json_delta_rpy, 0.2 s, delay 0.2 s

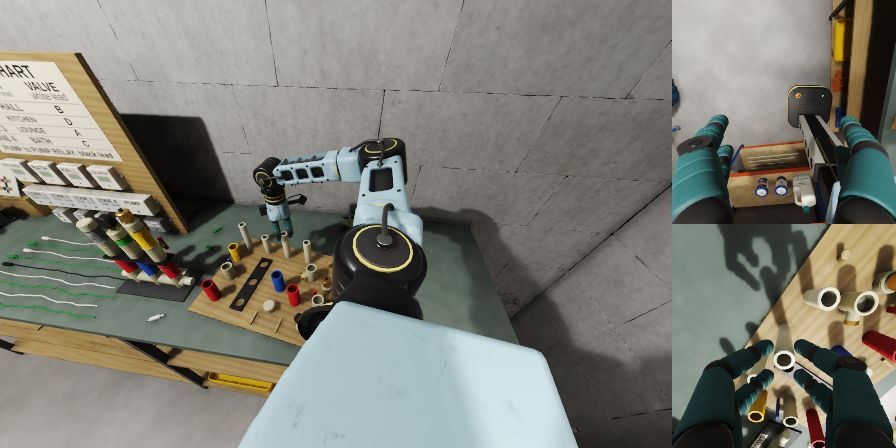R 385 -544 137, 0 0 -100, -60 80 0, 20, tips 19 -18 131, 19 18 131, -19 18 131, -19 -19 131. L 291 259 396, 0 0 -100, 0 -100 0, 112, tips 19 66 131, 19 -66 131, -19 -66 131, -19 66 131. Base. Head -74 43. Camera 74 -81 664, 20 -71 -68, -96 -27 0

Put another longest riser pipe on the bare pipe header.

{"right": {"position": {"x": 0.7, "y": 0.1, "z": -1.7}, "grip": 0.13, "thumb": {"thumb_x": 0.0, "thumb_y": -0.3, "thumb_z": 0.6}, "index": {"index_x": 0.0, "index_y": -0.3, "index_z": 0.2}, "middle": {"middle_x": 0.0, "middle_y": 0.5, "middle_z": 0.2}, "ring": {"ring_x": 0.0, "ring_y": -0.5, "ring_z": 0.7}}}
